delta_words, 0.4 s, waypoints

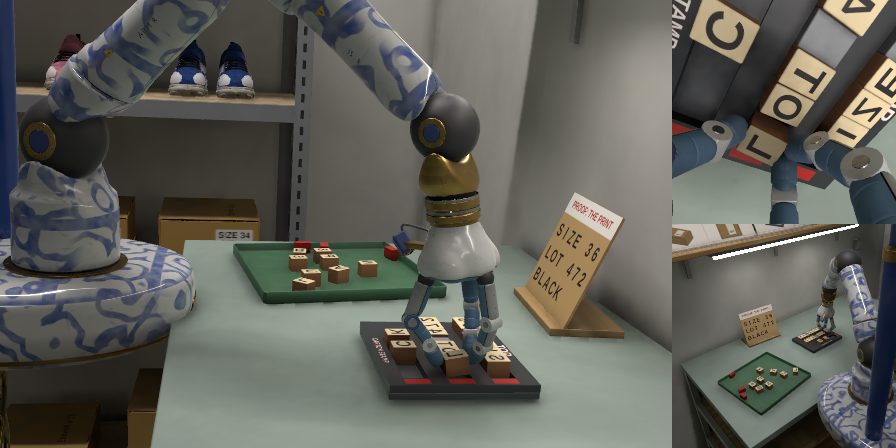R 165 326 883, 18 98 -1, 98 -17 14, 19, tips 0 -35 146, 7 5 146, -7 4 147. Base. Camera 372, 1 21 98, 100 -5 0

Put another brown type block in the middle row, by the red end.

R right 1 down 5 away 2 tipleft 5 close 14t500506498i498495498m502495498 B500500500
